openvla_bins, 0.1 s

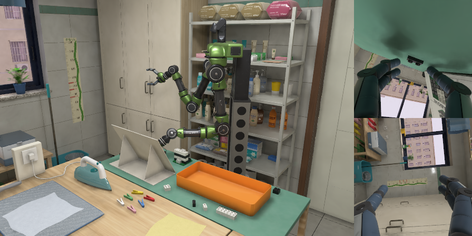R -242 -352 2459, -95 -9 30, 0 -96 -29, 106, tips 0 -63 146, 12 61 147, -12 61 147. L -216 239 2033, -71 43 56, -34 49 -80, 54, tips 0 38 145, 12 -34 146, -12 -33 147. Base. Camera 840, 0 -96 -29

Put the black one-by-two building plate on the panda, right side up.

128 128 128 128 128 128 215 128 128 128 128 128 128 128 128 128 128 127 128 128 128 128 119 128 128 128 128 128 128 128 128 128 128 128 128
